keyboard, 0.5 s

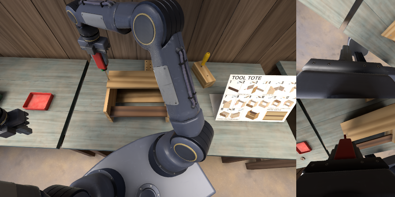R -220 485 478, 0 100 1, 97 0 -23, 42. L -476 545 157, 0 100 0, 89 0 45, 0. Base. Head -27 61. Camera 827, 0 87 49, 100 0 0

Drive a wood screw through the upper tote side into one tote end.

R> f1 x10
